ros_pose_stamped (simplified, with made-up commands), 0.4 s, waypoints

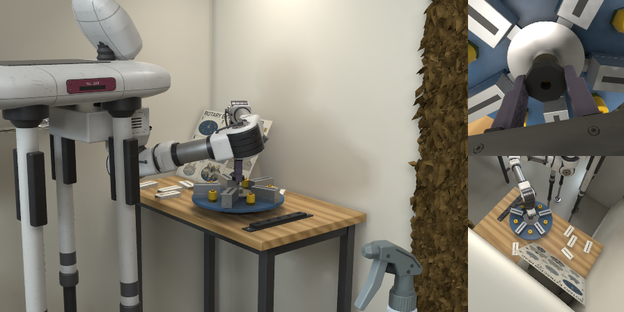R 648 -46 112, 0 0 -100, -64 -77 0, 40. Base. Camera -824 -1472 595, 70 69 -20, 70 -71 1
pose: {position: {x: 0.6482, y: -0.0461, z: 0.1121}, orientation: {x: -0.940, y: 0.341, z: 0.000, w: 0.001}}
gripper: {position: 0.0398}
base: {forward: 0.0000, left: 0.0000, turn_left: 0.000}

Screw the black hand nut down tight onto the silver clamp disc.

pose: {position: {x: 0.6482, y: -0.0462, z: 0.1036}, orientation: {x: -0.940, y: 0.341, z: -0.001, w: 0.001}}
gripper: {position: 0.0302}
base: {forward: 0.0000, left: -0.0002, turn_left: 0.000}
